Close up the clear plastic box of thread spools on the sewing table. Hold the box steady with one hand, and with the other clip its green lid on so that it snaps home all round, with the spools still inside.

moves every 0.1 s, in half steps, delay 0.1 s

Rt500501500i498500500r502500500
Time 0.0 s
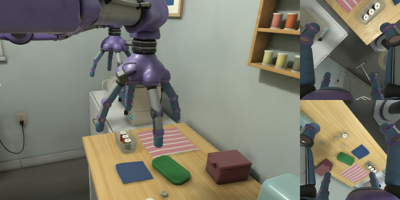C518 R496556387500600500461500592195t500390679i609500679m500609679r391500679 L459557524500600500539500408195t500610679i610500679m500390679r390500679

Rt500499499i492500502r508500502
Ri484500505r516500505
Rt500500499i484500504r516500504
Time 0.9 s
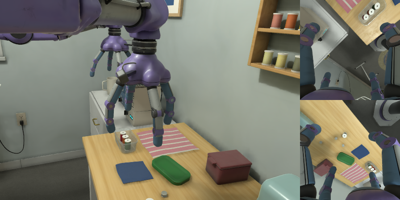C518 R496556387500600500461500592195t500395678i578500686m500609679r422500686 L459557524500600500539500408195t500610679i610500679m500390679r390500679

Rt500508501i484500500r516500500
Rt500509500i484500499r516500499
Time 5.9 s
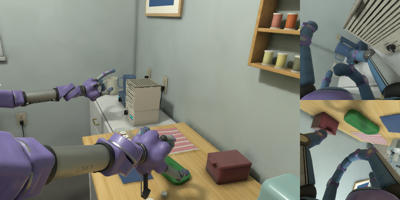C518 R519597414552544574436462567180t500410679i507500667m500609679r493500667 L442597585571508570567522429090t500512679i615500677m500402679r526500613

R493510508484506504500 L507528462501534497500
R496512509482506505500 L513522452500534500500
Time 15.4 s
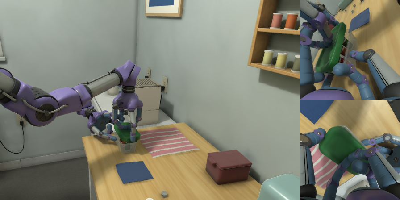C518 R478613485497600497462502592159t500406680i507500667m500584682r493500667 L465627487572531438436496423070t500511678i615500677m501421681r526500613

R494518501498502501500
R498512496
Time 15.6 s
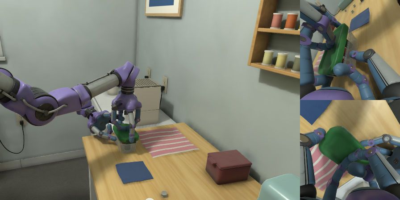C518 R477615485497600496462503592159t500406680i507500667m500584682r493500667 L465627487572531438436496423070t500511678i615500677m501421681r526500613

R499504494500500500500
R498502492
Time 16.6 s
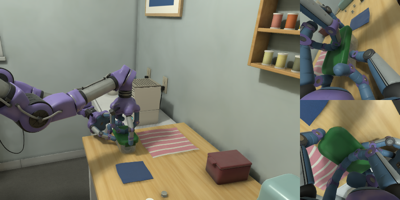C518 R476618485501600500463500593159t500406676i507500667m500585682r493500667 L465627487572531438436496423070t500511678i615500677m501421681r526500613

R500506500
hold
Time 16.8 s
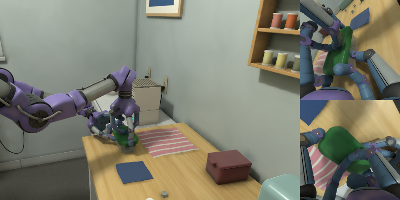C518 R476619485501600500463500593159t500405678i507500667m500584682r493500667 L465627487572531438436496423070t500511678i615500677m501421681r526500613

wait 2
Rt500493500m500510499
Rt500492500m500513498
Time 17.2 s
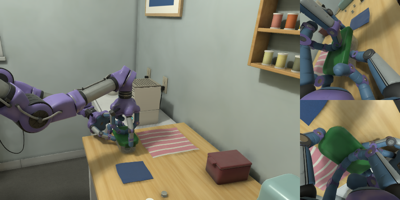C518 R476619485501600500463500593159t500406679i507500667m500584682r493500667 L465627487572531438436496423070t500511678i615500677m501421681r526500613

Rt500491499m500516497
R500502500t500491499i488500491r512500491
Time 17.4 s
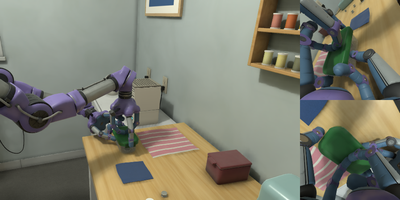C518 R476619485501600500463500593171t500400680i507500667m500591682r493500667 L465627487572531438436496423070t500511678i615500677m501421681r526500613

Rt500496499m500503499
Rt500499500m500499500
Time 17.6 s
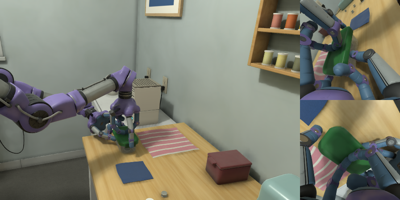C518 R476619485501600500463500593184t500395679i507500667m500599680r493500667 L465627487572531438436496423070t500511678i615500677m501421681r526500613

Rt500503500m500498500
hold
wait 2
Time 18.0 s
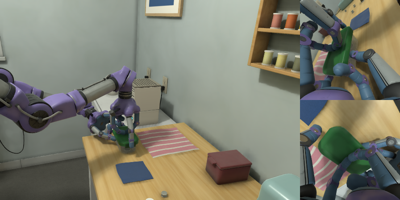C518 R476619485501600500463500593182t500396679i507500667m500598679r493500667 L465627487572531438436496423070t500511678i615500677m501421681r526500613

R500508500
R500516500
R500526500
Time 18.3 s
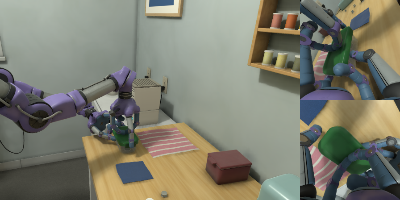C518 R476619485501600500463500593182t500396679i507500667m500598679r493500667 L465627487572531438436496423070t500510678i615500677m501420681r526500613

R499538498i488500490r512500490 L501502502
R498544496i489501491
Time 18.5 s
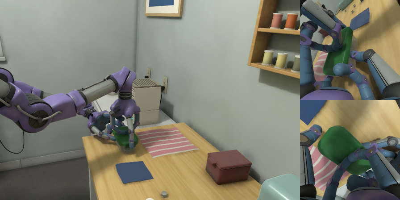C518 R477620485501600501463500593182t500396679i507499665m500598679r494499665 L465627487572531438436496423070t500510678i615500677m501420681r526500613

R498548496i490501493r511501492
R495548496i491501496r509501494
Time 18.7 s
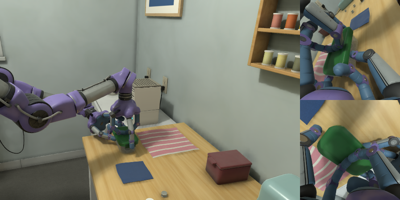C518 R477621485501600501463499593182t500396679i508499662m500598679r494499662 L465627487572531438436496423070t500510678i615500677m501420681r526500613

Ri492502498m500500499r509501496
R495542494r508501497
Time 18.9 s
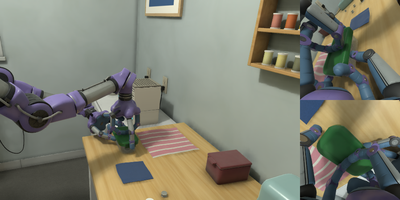C518 R477621485501600501463499593182t500396679i507499660m500597679r495499660 L465627487572531438436496423070t500510678i615500677m501420681r526500613

R495536494
R495522494
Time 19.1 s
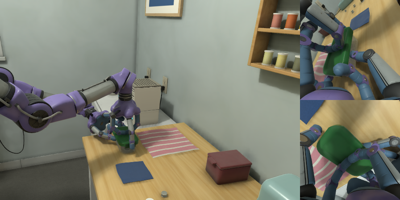C518 R477621485501600501463499593182t500396679i507499660m500597679r494499660 L465627487572531438436496423070t500510678i615500677m501420681r526500613

R495508494
R495508496r508501497
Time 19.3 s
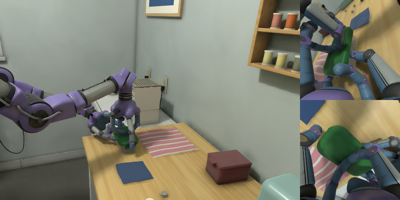C518 R477621485501600501463500593182t500396679i507500662m500597679r494499662 L465627487572531438436496423070t500510678i615500677m501420681r526500613

R496510497
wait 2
Lt500509500m500490500
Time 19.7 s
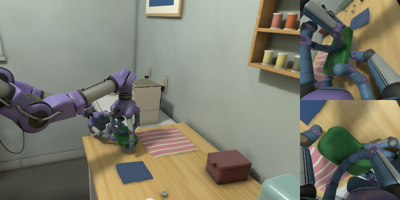C518 R477620485501600500463500593182t500396679i507501663m500597679r493500663 L465627487572531438436496423070t500510678i615500677m501420681r526500613

Lm500486499
Lt500509500m500484498
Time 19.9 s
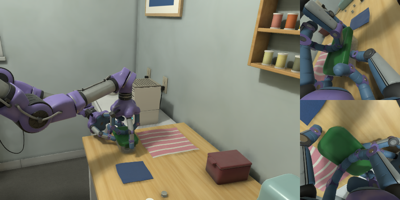C518 R477620485501600500463500593182t500396679i507501663m500597679r493500663 L465627487572531438436496423076t500513677i615500677m501418681r526500613

Lm500487498
Lt500500501m499492499
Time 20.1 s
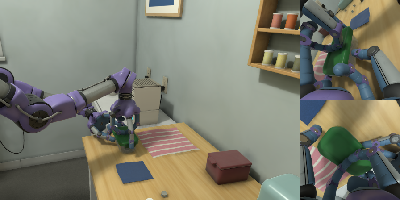C518 R477620485501600500463500593182t500396679i507501663m500597679r493500663 L465627487572531438436496423093t500519677i615500677m501407680r526500613

L500500500t500498501m499494499
Lm499495500
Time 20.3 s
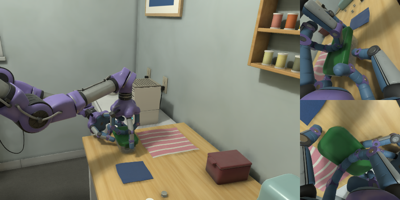C518 R477620485501600500463500593182t500396679i507501663m500597679r493500663 L465627487572531438436496423098t500519678i615500677m501402679r526500613

Lt500498501
hold
hold
